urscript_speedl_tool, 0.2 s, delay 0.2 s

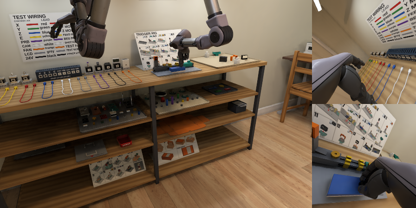R 160 328 1449, -1 100 0, 11 0 99, 12, tips 15 33 124, 22 60 126, 5 60 125, -12 41 61, -27 39 55. L -496 96 1180, -25 97 -4, 97 25 -6, 96, tips 15 12 123, 26 -105 124, 5 -106 125, -16 -106 122, -40 -102 103. Base. Camera 1236, -2 39 92, 100 5 0

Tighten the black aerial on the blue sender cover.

speedl(in_tool([0.003, 0.002, -0.004, 0.01, 0.01, 1.66]), a=5) # right
rq_move(255) # right
set_thumb([0.000, 0.000, 0.000]) # right
set_index([0.000, 0.000, 0.000]) # right
set_middle([0.000, 0.000, 0.000]) # right
set_ring([0.000, 0.000, 0.000]) # right
set_little([0.000, 0.000, 0.000]) # right
speedl(in_tool([0.000, 0.000, 0.000, 0.00, 0.00, 0.00]), a=5) # left
rq_move(0) # left
set_thumb([0.000, 0.000, 0.000]) # left
set_index([0.000, 0.000, 0.000]) # left
set_middle([0.000, 0.000, 0.000]) # left
set_ring([0.000, 0.000, 0.000]) # left
set_little([0.000, 0.000, 0.000]) # left
set_base([0.000, 0.000, 0.00])
